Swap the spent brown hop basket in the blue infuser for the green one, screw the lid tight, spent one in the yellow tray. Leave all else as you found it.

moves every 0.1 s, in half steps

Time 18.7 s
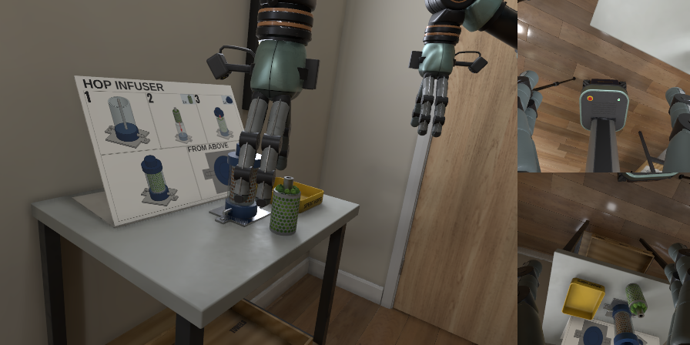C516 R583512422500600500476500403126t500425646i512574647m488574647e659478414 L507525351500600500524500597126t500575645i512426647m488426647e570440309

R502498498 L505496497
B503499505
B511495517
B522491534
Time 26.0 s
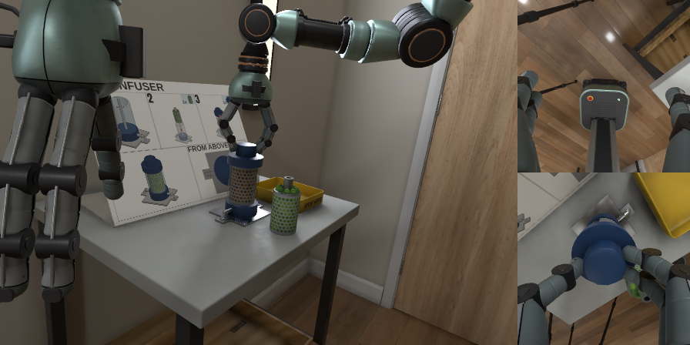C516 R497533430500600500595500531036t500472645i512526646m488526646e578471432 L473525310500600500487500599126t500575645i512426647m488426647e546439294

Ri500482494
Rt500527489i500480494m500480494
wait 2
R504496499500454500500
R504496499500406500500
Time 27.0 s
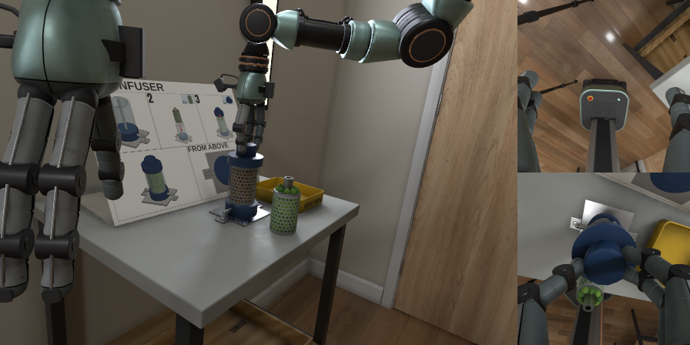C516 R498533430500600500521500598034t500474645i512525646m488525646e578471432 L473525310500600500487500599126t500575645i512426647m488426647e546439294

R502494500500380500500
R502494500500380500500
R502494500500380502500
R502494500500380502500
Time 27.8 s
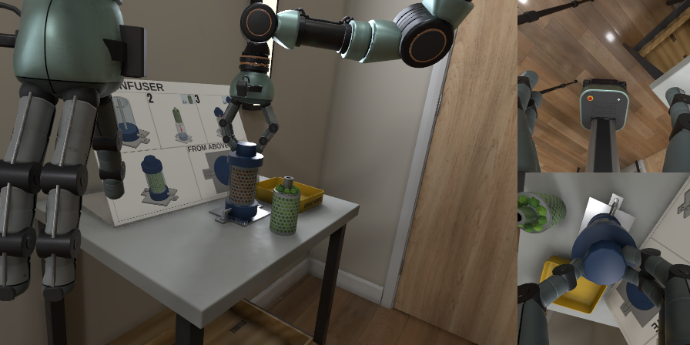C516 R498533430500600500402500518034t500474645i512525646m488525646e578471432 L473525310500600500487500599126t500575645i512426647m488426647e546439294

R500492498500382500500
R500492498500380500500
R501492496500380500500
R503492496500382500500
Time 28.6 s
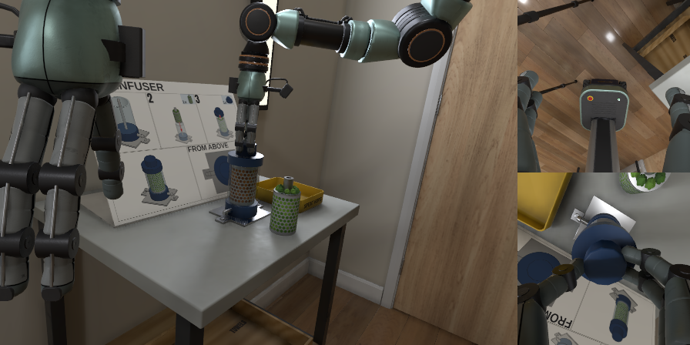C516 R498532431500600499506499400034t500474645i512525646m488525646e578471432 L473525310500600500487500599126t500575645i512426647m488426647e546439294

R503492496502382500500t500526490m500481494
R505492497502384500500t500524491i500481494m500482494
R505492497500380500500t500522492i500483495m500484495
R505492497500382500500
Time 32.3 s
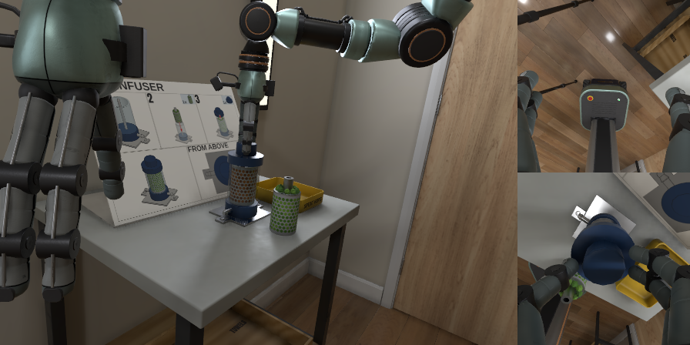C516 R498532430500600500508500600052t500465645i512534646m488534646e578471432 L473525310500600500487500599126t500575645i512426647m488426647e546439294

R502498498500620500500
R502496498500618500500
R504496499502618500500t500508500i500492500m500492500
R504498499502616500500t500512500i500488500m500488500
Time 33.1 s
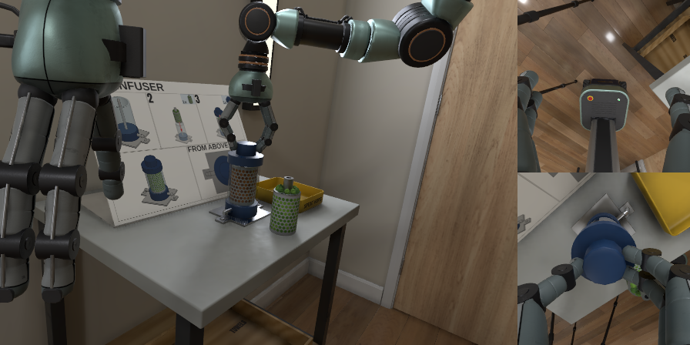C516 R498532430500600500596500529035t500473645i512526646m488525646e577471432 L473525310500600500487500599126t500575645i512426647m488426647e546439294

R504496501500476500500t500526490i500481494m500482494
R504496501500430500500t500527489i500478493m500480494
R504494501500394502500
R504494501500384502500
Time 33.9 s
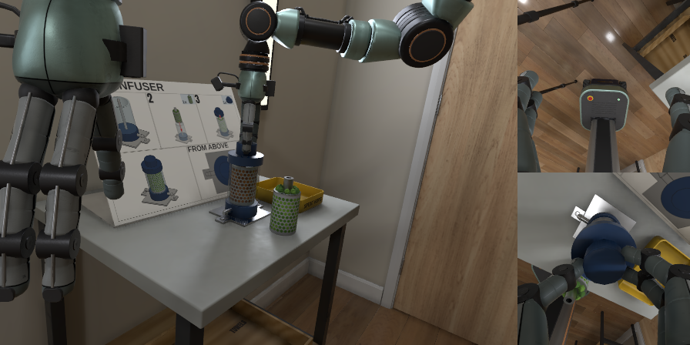C516 R498532430500600500490500600034t500473645i512525646m488524646e578471432 L473525310500600500487500599126t500575645i512426647m488426647e546439294

R500494500500382502500
R500494498500382500500
R500494498500382500500
R500494498500382500500
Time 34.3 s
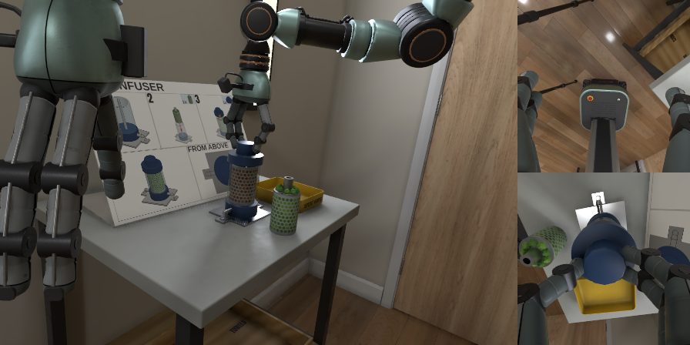C516 R498532430500600500426500567034t500473645i512525646m488524646e578471432 L473525310500600500487500599126t500575645i512426647m488426647e546439294

R500494498500380500500
R501492496500382500500
R501492496498384500500
R503494496498380500500
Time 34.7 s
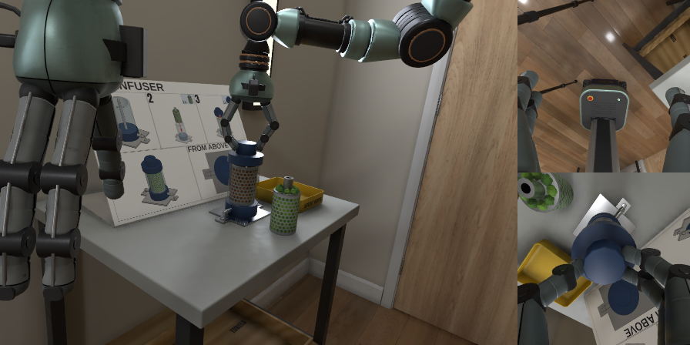C516 R498532431500600500402500478034t500473645i512525646m488524646e578471432 L473525310500600500487500599126t500575645i512426647m488426647e546439294

R503492496500382500500
R503492496500382500500
R503492494500382500500
R503492494500380500500
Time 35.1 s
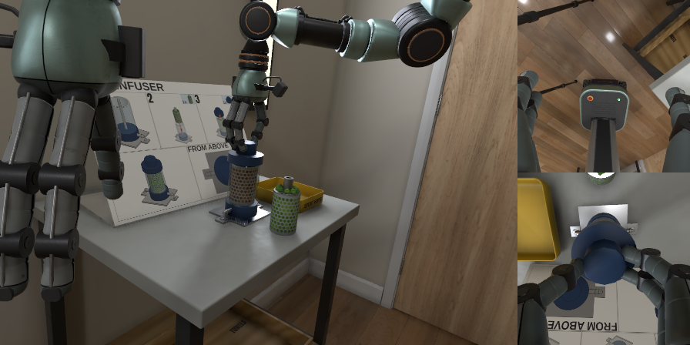C516 R497532431500600500452500412034t500473645i512525646m488524646e578471433 L473525310500600500487500599126t500575645i512426647m488426647e546439294

R505492497500382500500
R505492497500382500500
R505492497500382500500
R505492497502380500500t500524491i500481494m500483494
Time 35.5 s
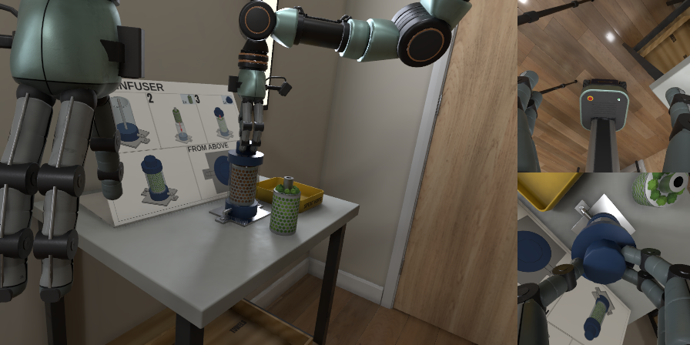C516 R497532430500600499534499406034t500474645i512525646m488524646e578471433 L473525310500600500487500599126t500575645i512426647m488426647e546439294

R505492497502380500500t500523492i500482495m500484495
R505492497500380500500t500521493i500484495m500486495
R504492499500380500500t500520494m500486496
R504492499500394500500i500485496m500487496
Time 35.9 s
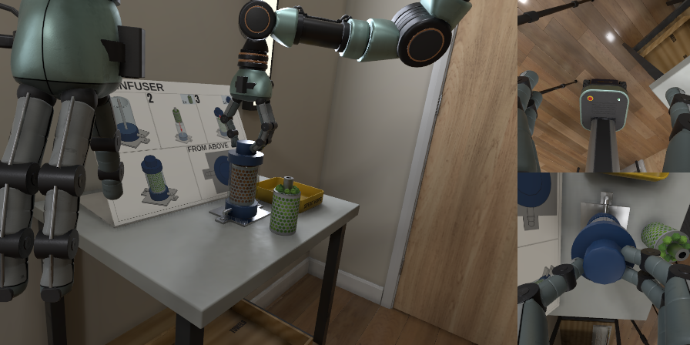C516 R497532430500600500593499463034t500473645i512525646m488524646e577471432 L473525310500600500487500599126t500575645i512426647m488426647e546439294

R504492499502434500500t500519494
Rt500518494i500486496m500488496
R504492501500496500500m500489497
Rt500516495i500487496
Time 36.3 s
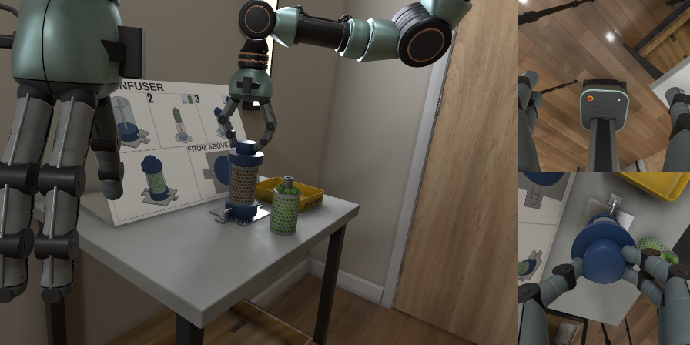C516 R497531430501600500598499482035t500473645i512526646m488524646e578471432 L473525310500600500487500599126t500575645i512426647m488426647e546439294

Rm500490497
Rt500511497i500491498m500493498
R504494499502498502500t500503499i500497499m500498499
R504496499502496502500t500499500i500501500m500501500
R504496501500498500500t500498500i500502500m500502500
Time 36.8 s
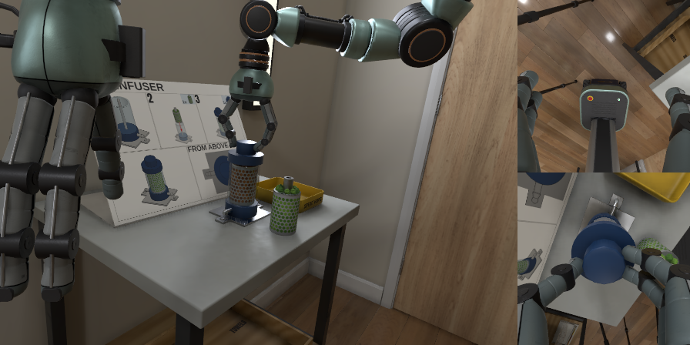C516 R498531430500600500599500484038t500471646i512527647m488526646e578471432 L473525310500600500487500599126t500575645i512426647m488426647e546439294

R504498501500514500500t500497500i500503500m500503500
R502498498500556500500t500496500i500505500m500505500
R502500498500594500500t500494500i500506500m500507500
R502498498500616500500t500496500
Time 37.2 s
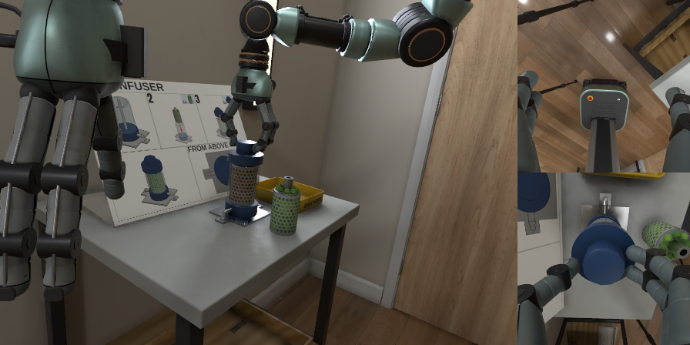C516 R498532430500600500581500441048t500466646i512532647m488531646e578471432 L473525310500600500487500599126t500575645i512426647m488426647e546439294

R504498499500618500500
R505498497500618500500
R502498498500618500500
R502496498500616500500
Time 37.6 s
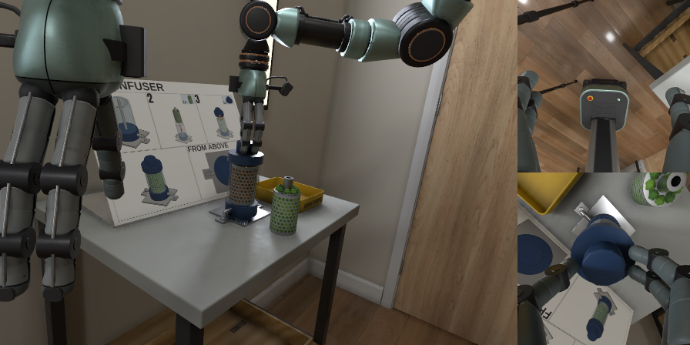C516 R498532430500600500510500401051t500465646i512533647m488534646e578471432 L473525310500600500487500599126t500575645i512426647m488426647e546439294

R502496498500620500500
R502496498500620500500
R502498498500618500500
R502498498500620500500
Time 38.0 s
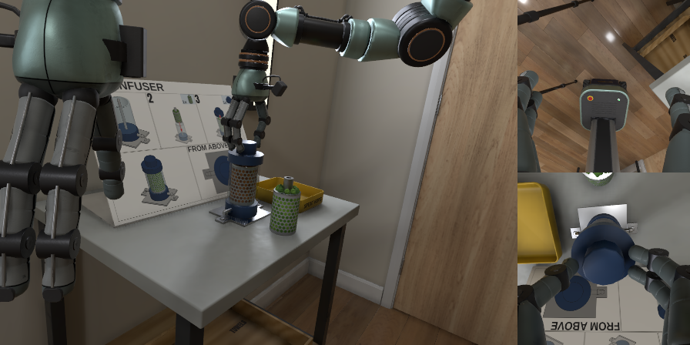C516 R498532430500600500431500427051t500465646i512533647m488534646e577471432 L473525310500600500487500599126t500575645i512426647m488426647e546439294

R502498498500620500500
R502496498500616500500
R502496498502618500500
R502496498502618500500
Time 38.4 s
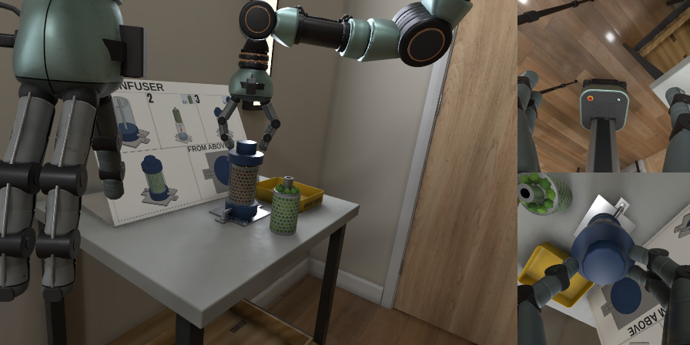C516 R498531430500600500400500492051t500465646i512533647m488534646e577471432 L473525310500600500487500599126t500575645i512426647m488426647e546439294

R503498496500618502500
R502498498500618502500
R504498499500620500500
R504496499500618500500
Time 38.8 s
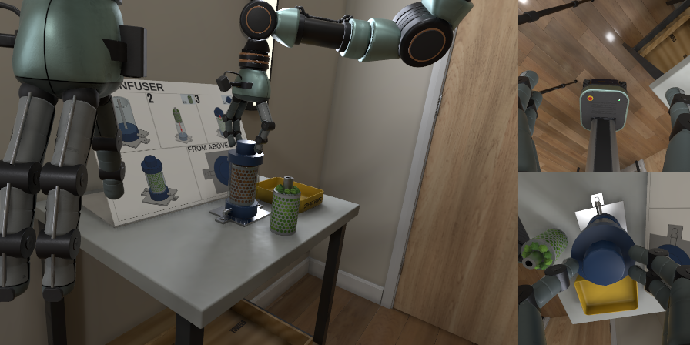C516 R498532430500600500436500577051t500465646i512533647m488534646e578471432 L473525310500600500487500599126t500575645i512426647m488426647e546439294

R502496498500618500500
R502498498500620500500
R502498498500620500500
R502498498500620500500
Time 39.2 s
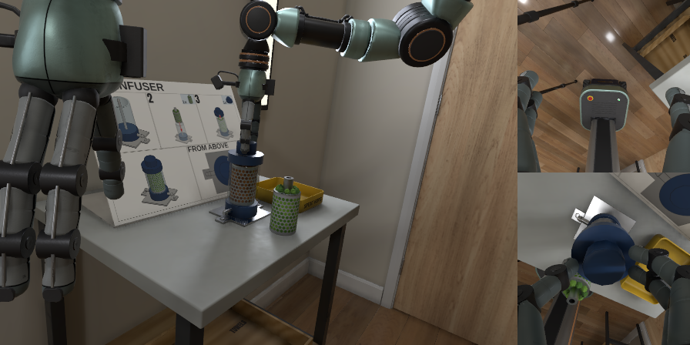C516 R498532430500600500505500600051t500465646i512533647m488534646e578471432 L473525310500600500487500599126t500575645i512426647m488426647e546439294

R502496498500620500500
R502496498502616500500t500503500i500497500m500497500
R502496498502618500500t500512500i500488500m500489500
R502498498500614500500t500512500m500488500
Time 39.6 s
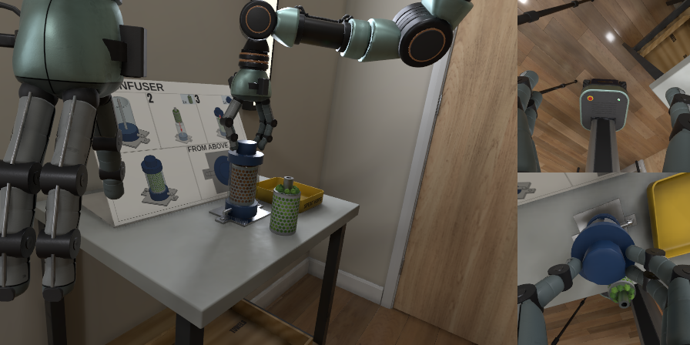C516 R498531430500600500585500553040t500471646i512528647m488528647e578471432 L473525310500600500487500599126t500575645i512426647m488426647e546439294

R502498498500582500500t500506498i500496499m500496499
R504498499500538500500t500513495i500491497m500492497
Rt500523491i500483494m500484495
R504496499500494500500t500527489i500480493m500481494
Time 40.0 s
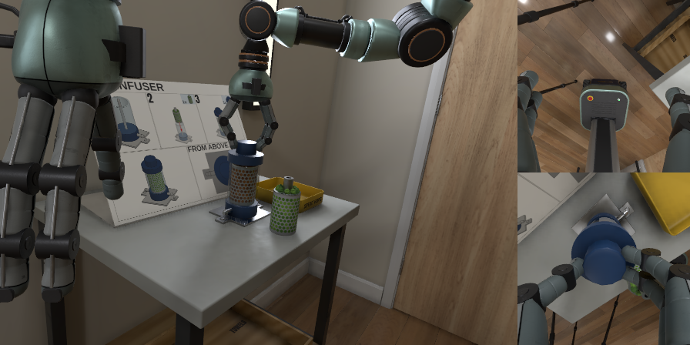C516 R498532430500600500596500529035t500473645i512525646m488525646e578471432 L473525310500600500487500599126t500575645i512426647m488426647e546439294

R504496499500458500500t500527489i500479493m500481494
R504494499500414500500t500527489m500481494
R504494501500390500500
R504494501500384502500
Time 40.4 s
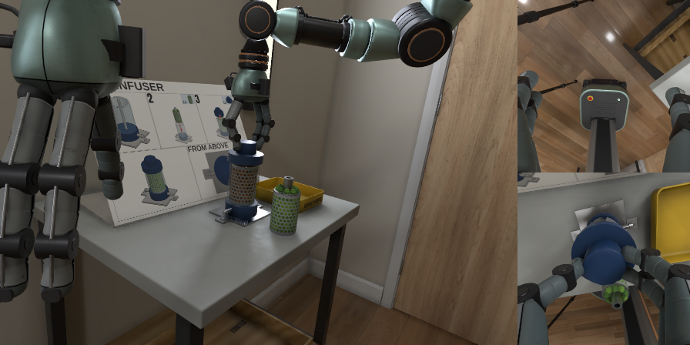C516 R498532430501600500562500579034t500474645i512525646m488524646e578471432 L473525310500600500487500599126t500575645i512426647m488426647e546439294

R502494500500380502500
R502494500500382500500
R502494500500380500500
R502494500500382502500
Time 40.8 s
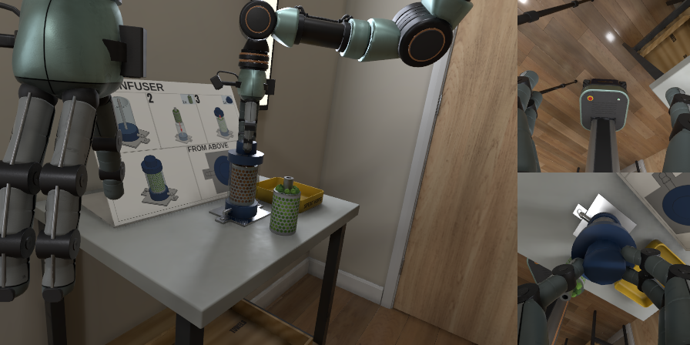C516 R498532430500600500482500598034t500474645i512525646m488524646e578471432 L473525310500600500487500599126t500575645i512426647m488426647e546439294

R502494498500380502500
R502494498500382500500
R500494498500380500500
R500494498500382500500
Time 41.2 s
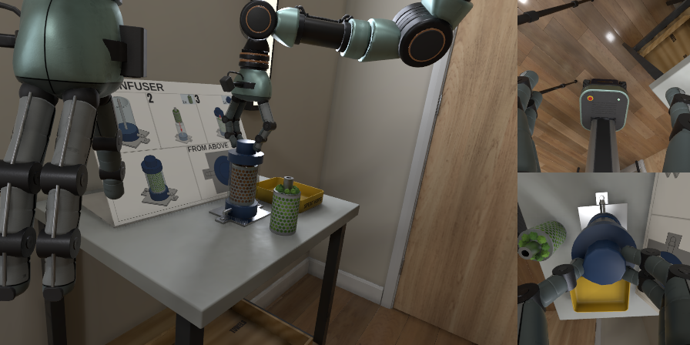C516 R498531430500600500420500560034t500474645i512525646m488525646e578471432 L473525310500600500487500599126t500575645i512426647m488426647e546439294

R500492498500384502500
R502492498500380500500
R502492498500382500500
R501492496500384500500
